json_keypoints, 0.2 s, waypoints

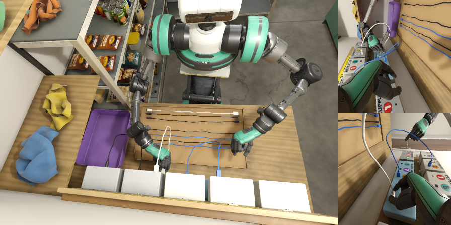R 633 -110 208, 78 14 -61, -13 99 6, 3, tips 17 35 124, 16 60 126, 7 45 63, -10 43 56, -22 42 51. L 502 212 215, 71 8 -70, -11 99 0, 16, tips 15 -25 124, 15 -68 125, 7 -43 74, -10 -40 66, -21 -39 60. Base. Camera 699 50 1034, -38 -21 -90, -20 97 -14
{"right": {"points": [539.5, -126.7, 281.4, 634.6, -121.0, 207.5, 631.7, -98.6, 208.9], "thumb": [17.0, 34.7, 123.7], "index": [15.8, 59.7, 125.7], "middle": [6.8, 45.1, 62.9], "ring": [-10.4, 42.8, 55.9], "little": [-21.6, 41.9, 50.8]}, "left": {"points": [416.6, 202.3, 299.4, 499.7, 229.5, 215.4, 503.8, 194.1, 215.5], "thumb": [15.0, -25.2, 124.5], "index": [15.1, -68.5, 125.4], "middle": [6.5, -43.2, 73.9], "ring": [-9.8, -40.2, 66.2], "little": [-21.4, -39.4, 59.6]}, "base": [0.0, 0.0, 0.000]}

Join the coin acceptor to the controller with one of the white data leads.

{"right": {"points": [548.6, -126.8, 278.8, 643.7, -120.1, 205.3, 641.2, -100.3, 206.6], "thumb": [17.6, 67.9, 107.0], "index": [22.6, 24.6, 106.6], "middle": [6.8, 45.1, 63.1], "ring": [-9.7, 42.4, 56.3], "little": [-21.2, 41.9, 50.7]}, "left": {"points": [418.8, 202.3, 298.5, 501.8, 229.4, 214.3, 505.8, 194.1, 214.4], "thumb": [14.9, -25.4, 124.2], "index": [14.9, -68.4, 125.4], "middle": [5.7, -43.4, 73.7], "ring": [-9.9, -40.3, 66.5], "little": [-21.2, -39.8, 59.1]}, "base": [0.2, 0.0, 0.000]}
